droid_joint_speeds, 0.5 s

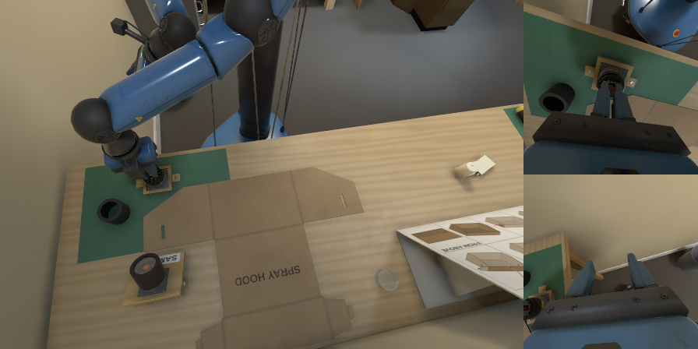R joints -36 -31 121 -45 -107 -74, 249 -279 127, 17 -72 -67, -97 -24 0, 59. L joints -46 35 48 0 -82 72, 464 -175 68, 1 0 -100, -44 90 -1, 11. Torso joints 831. Base. Camera 645 125 649, -37 -2 -93, -18 98 5

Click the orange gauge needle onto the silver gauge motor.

[0.01, 0.00, 0.00, 0.00, 0.01, -0.01, 0.37, 0.00, 0.03, -0.10, 0.00, 0.05, 0.00, 1.00, -0.001, 0.000, 0.000, 0.000]
